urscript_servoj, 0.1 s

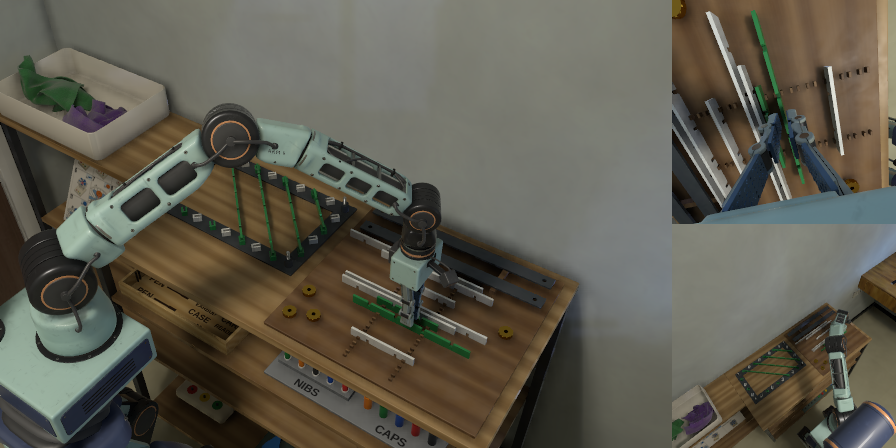R joints 29 55 -29 71 27 60 -150, 467 -433 56, 0 0 -100, -100 0 0, 12. Torso joints 331. Base. Camera -388 -826 1147, 61 41 -67, 55 -83 0
servoj([0.5014, 0.9686, -0.5024, 1.2422, 0.4764, 1.0501, -2.6226])
rq_move(233)
set_torso([0.331])
set_base([0.000, 0.000, 0.0000])

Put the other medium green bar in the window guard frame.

servoj([0.5050, 0.9815, -0.4946, 1.2466, 0.4796, 1.0308, -2.6249])
rq_move(234)
